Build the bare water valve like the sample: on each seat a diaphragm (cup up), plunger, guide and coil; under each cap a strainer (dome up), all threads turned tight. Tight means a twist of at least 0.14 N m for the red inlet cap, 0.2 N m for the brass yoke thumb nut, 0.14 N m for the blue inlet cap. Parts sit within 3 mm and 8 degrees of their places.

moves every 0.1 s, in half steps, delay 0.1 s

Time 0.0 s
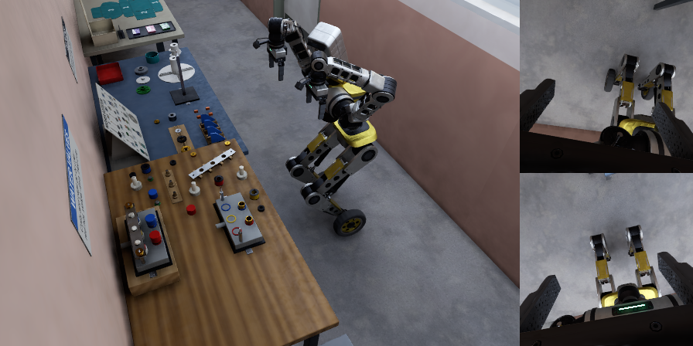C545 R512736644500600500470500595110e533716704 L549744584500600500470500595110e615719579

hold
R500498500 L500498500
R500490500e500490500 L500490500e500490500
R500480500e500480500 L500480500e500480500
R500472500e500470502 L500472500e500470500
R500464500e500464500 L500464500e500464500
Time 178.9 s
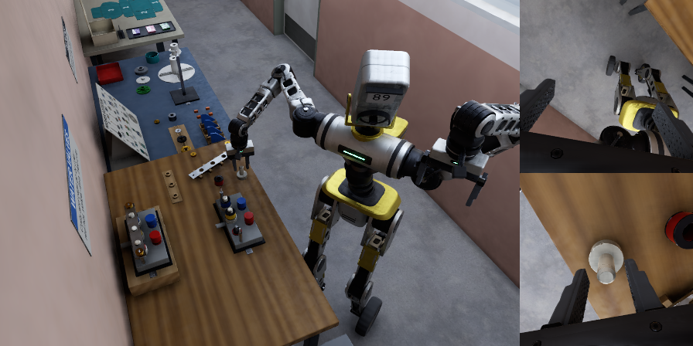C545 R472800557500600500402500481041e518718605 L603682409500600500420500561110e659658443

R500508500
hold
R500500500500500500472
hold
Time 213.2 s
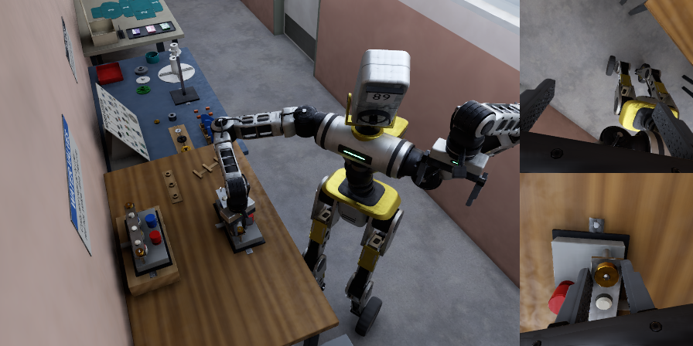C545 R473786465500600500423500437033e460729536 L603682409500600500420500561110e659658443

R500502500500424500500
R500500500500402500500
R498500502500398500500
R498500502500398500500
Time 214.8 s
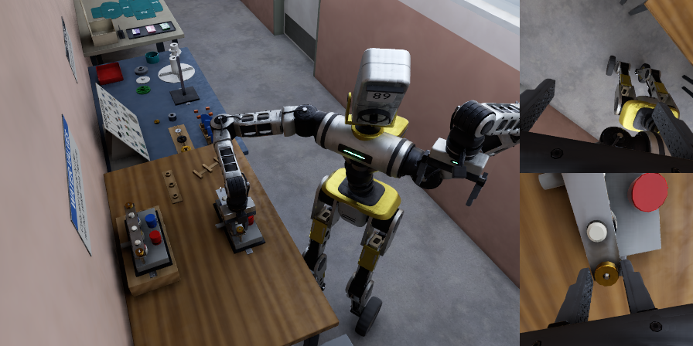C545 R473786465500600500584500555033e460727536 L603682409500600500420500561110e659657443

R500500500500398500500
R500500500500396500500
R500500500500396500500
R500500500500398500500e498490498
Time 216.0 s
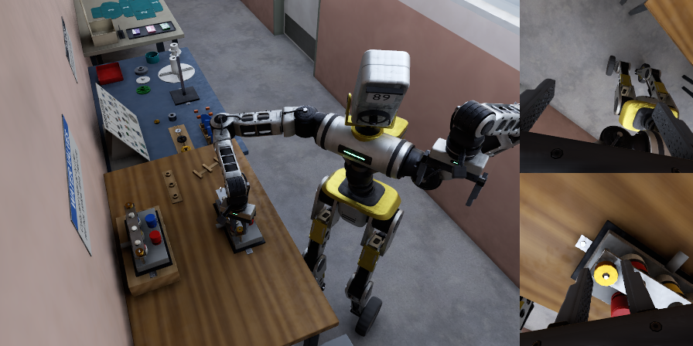C545 R473786465500600500402500520033e460725536 L603682409500600500420500561110e659657443

R500500500500474500500
hold
R500500500500500500484
hold
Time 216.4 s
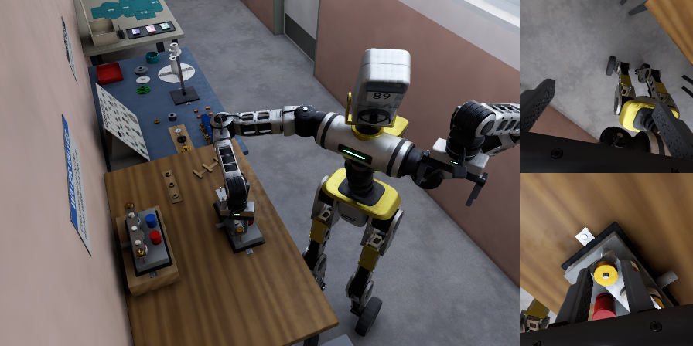C545 R473786465500600500400500508025e460725536 L603682409500600500420500561110e659657443

hold
hold
R500500500500504500500
R500500500500538500500
R500500500500582500500
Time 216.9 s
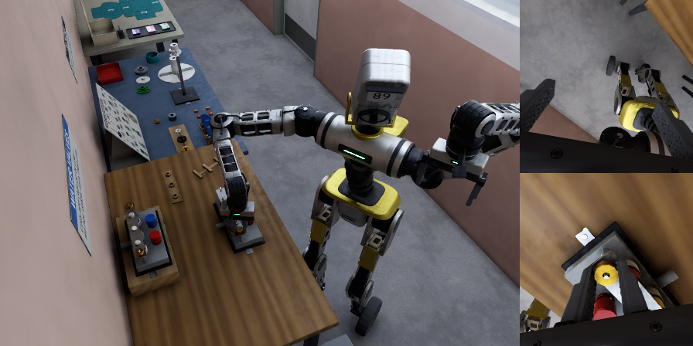C545 R473786465500600500402500521025e460725536 L603682409500600500420500561110e659657443

R498500500500604500500
R498500500500608500500
R498500500500610500500e500500502
R498500500500610500500
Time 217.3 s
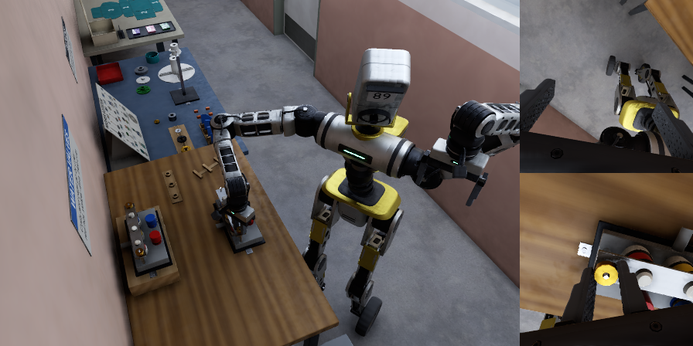C545 R473786465500600500439500579025e460726536 L603682409500600500420500561110e659657443

R498500500500610500500
R498500500500610500500
R498500500500608500500e500500502
R498500502500608500500
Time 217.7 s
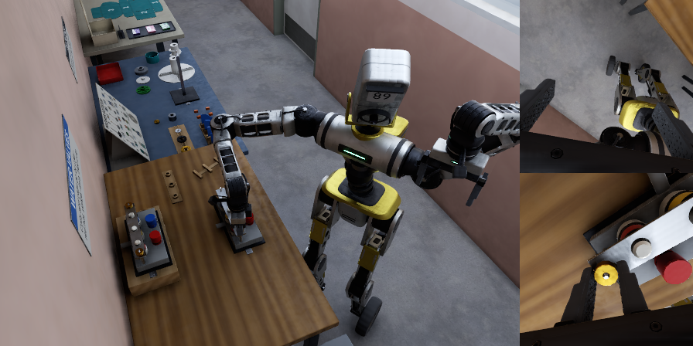C545 R473786465500600500518500598025e460726536 L603682409500600500420500561110e659657443

R498500502500610500500
R498500502500610500500
R498502502500610500500e500500502
R498502502500610500500
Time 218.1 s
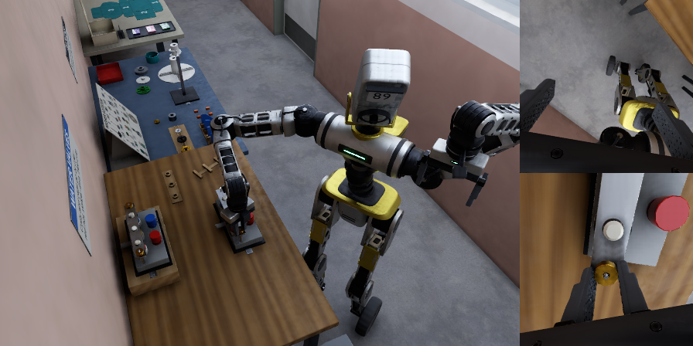C545 R473786465500600500585500553025e460727536 L603682409500600500420500561110e659657443

R498502502500610500500
R500502502500610500500
R500502502500610500500
R500502502500608500500e500500500
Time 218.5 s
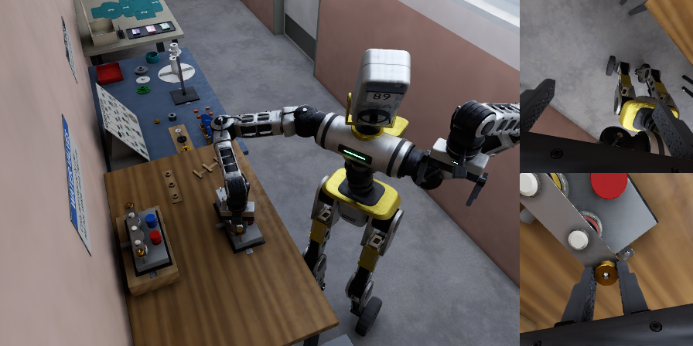C545 R473786465500600500596500472025e460728536 L603682409500600500420500561110e659657443

R500502502500608500500
R500502502500610500500
R500502502500610498500
R500502502500610498500
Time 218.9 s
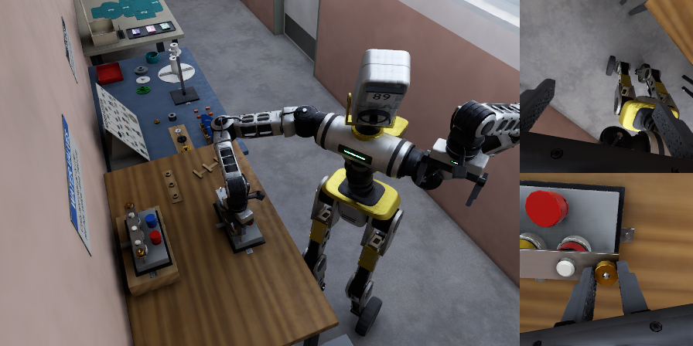C545 R473786465499600500543500410025e460729536 L603682409500600500420500561110e659657443

R500502502500610500500e500500500
R500502502500608500500
R500502500500608498500
R500502500500606500500
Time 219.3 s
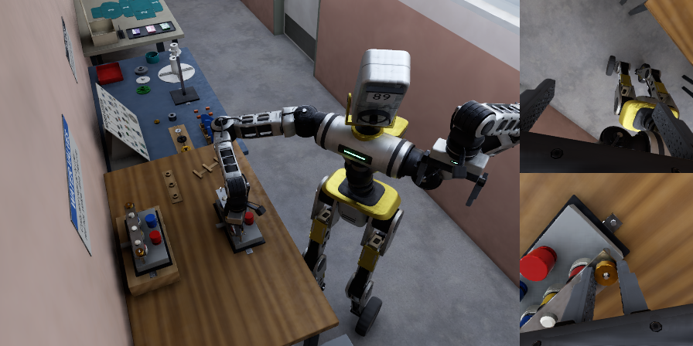C545 R473786465500600500462500407025e460729536 L603682409500600500420500561110e659657443

R500502500500572500500
R500502500500528500500
R500502500500506500500
hold
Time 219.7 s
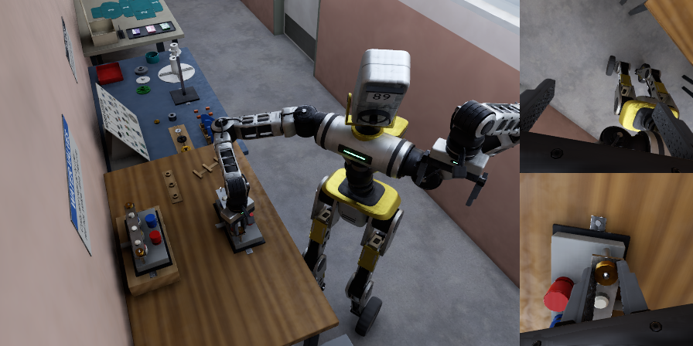C545 R473786465500600500427500432025e460730536 L603682409500600500420500561110e659657443

R500502500500498500510
R500502500500498500508
R500500500500496500500
R500498500500462500500
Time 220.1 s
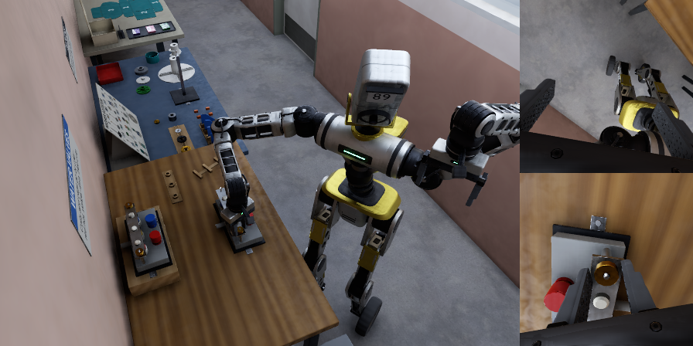C545 R473786465500600500427500431033e460730536 L603682409500600500420500561110e659657443

R500498500500418500500e498490500
R500500500500396500500
R500500500500392500500
R500500498500392500500
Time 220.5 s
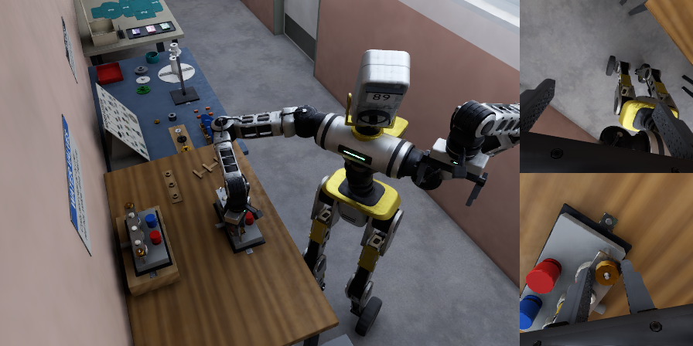C545 R473786465500600500491500400033e460729536 L603682409500600500420500561110e659658443

R500500498500392500500
R500500500500390500500
R500500500500390500500e500494502
R500500500500390500500
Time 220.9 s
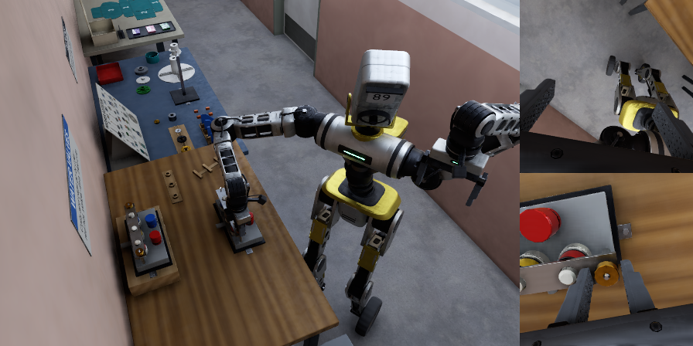C545 R473786465500600500560500420033e460728536 L603682409500600500420500561110e659657443

R500500500500392500500
R500502500500392500500
R500500500500390500500
R500500500500390500500e498488500
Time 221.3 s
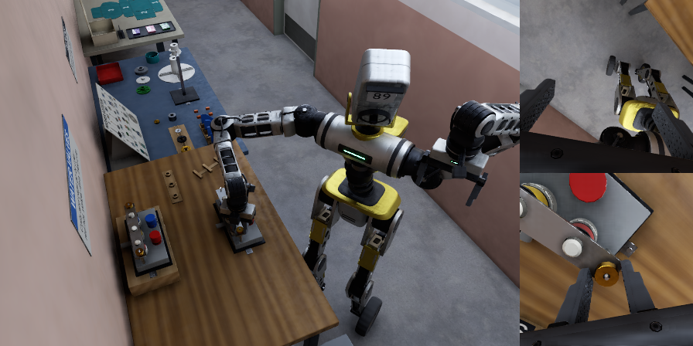C545 R473786465500600500600500490033e460728536 L603682409500600500420500561110e659657443

R500500500500392500500
R500498500500392500500
R500500500500390500500
R500500500500390500500
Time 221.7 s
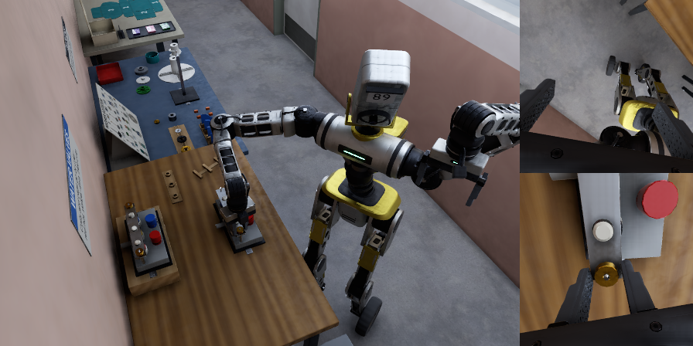C545 R473786465500600500574500567033e460726536 L603682409500600500420500561110e659658443

R500500500500392500500
R500500500500392500500
R500500500500390500500
R500500500500390500500
